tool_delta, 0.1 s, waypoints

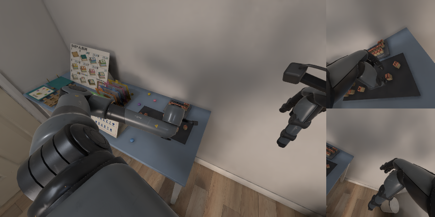R 294 240 181, 0 100 0, 65 0 76, 96, tips 17 -13 122, 29 106 123, 6 107 125, -18 107 121. L 74 558 421, 0 100 -1, -16 -1 -99, 12, tips 16 -27 124, 25 -66 125, 6 -43 74, -13 -40 67. Camera 622, 0 72 70, 100 0 0

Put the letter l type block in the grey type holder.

R500500500 L500500505500499500499t500500500i500500500m500500500r500500500
